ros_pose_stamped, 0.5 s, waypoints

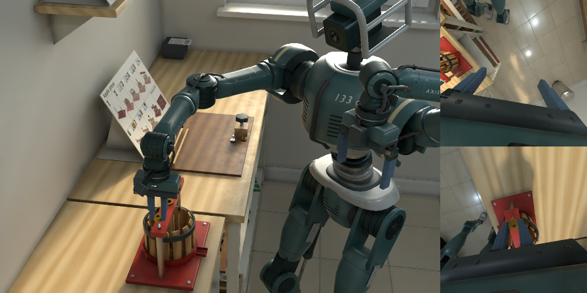R 611 -81 227, 2 -1 -100, 71 -71 2, 19. L 334 319 479, 0 0 -100, 0 100 0, 110. Base. Camera 1185 964 1158, -51 -69 -52, -81 59 1
right_pose: {position: {x: 0.6115, y: -0.0809, z: 0.2266}, orientation: {x: 0.924, y: 0.381, z: 0.010, w: 0.008}}
right_gripper: {position: 0.0194}
left_pose: {position: {x: 0.3339, y: 0.3187, z: 0.4794}, orientation: {x: 0.000, y: 1.000, z: 0.000, w: 0.000}}
left_gripper: {position: 0.1100}
base: {forward: 0.0000, left: 0.0000, turn_left: 0.000}

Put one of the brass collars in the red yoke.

right_pose: {position: {x: 0.6114, y: -0.0809, z: 0.2137}, orientation: {x: 0.924, y: 0.381, z: 0.010, w: 0.008}}
right_gripper: {position: 0.0000}
base: {forward: -0.0001, left: 0.0000, turn_left: 0.000}
